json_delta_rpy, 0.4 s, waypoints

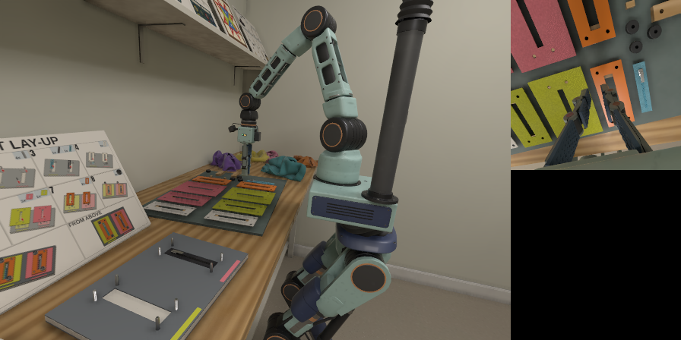R 393 -140 94, 0 1 -100, 5 -100 -1, 22. Base. Camera 47 845 359, 29 -93 -24, -95 -31 6

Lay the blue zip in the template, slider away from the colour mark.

{"arm": {"position": {"x": 3.9, "y": -89.4, "z": -10.4}, "rotation": {"roll": -0.5, "pitch": 0.0, "yaw": -1.0}}, "base": {"forward": -0.4, "left": 0.4, "turn_left": 0.0}}
